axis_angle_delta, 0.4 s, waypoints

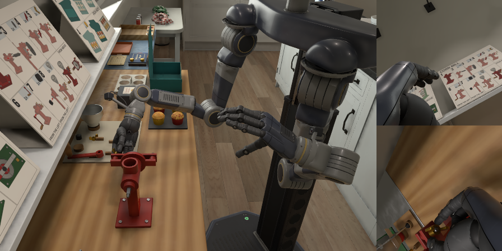R 572 -70 165, 34 94 -4, 38 -18 -91, 12, tips 15 28 124, 16 64 125, 6 45 63, -10 42 56, -22 42 51. L 343 233 381, 71 -58 -40, -34 21 -92, 96, tips 15 12 123, 21 -106 124, 4 -106 125, -13 -107 122, -28 -104 102. Base. Camera 670 742 781, -33 -78 -54, -93 37 2

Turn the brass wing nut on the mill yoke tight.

right position: -0.3 -0.2 0.4; rotation: 0.93 -0.13 0.35 1.5; gripper: 2.8; thumb: 0.1 -1.1 0.0; index: 0.0 1.3 0.0; middle: 0.0 -0.2 0.9; ring: 0.0 -0.2 0.7; little: 0.1 -0.2 0.5
left position: 0.0 0.0 0.0; rotation: 0.95 -0.31 -0.06 0.1
